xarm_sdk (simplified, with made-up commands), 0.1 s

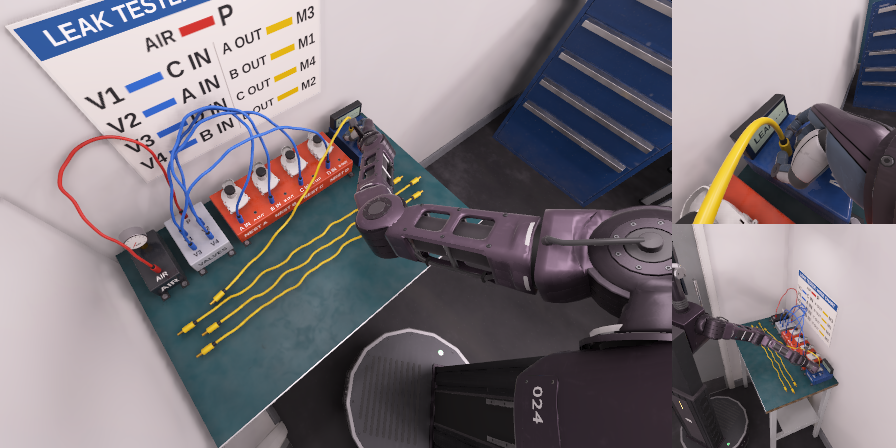R 413 -647 859, 71 -32 -62, -45 -89 -6, 6, tips 13 26 88, 16 53 92, 6 36 54, -8 33 49, -17 31 46. Base. Camera 353 -13 1525, 5 -45 -89, -98 -19 4
arm.set_servo_cartesian([412.8, -646.8, 858.8, -174.7, -51.4, -30.9])
arm.set_gripper_position(66)
arm.move_thumb(12.5, 25.7, 88.4)
arm.move_index(15.6, 52.9, 91.8)
arm.move_middle(5.8, 36.3, 54.0)
arm.move_ring(-7.7, 33.5, 48.6)
arm.move_little(-16.8, 30.7, 46.4)
base.move(0.0, 0.0, 0.0)

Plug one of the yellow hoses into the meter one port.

arm.set_servo_cartesian([412.9, -645.6, 858.9, -174.4, -51.7, -31.2])
arm.set_gripper_position(68)
arm.move_thumb(12.5, 26.0, 88.4)
arm.move_index(15.2, 52.8, 91.6)
arm.move_middle(5.8, 36.4, 53.9)
arm.move_ring(-8.0, 33.7, 49.2)
arm.move_little(-16.6, 30.9, 47.3)
base.move(0.0, 0.2, 0.0)
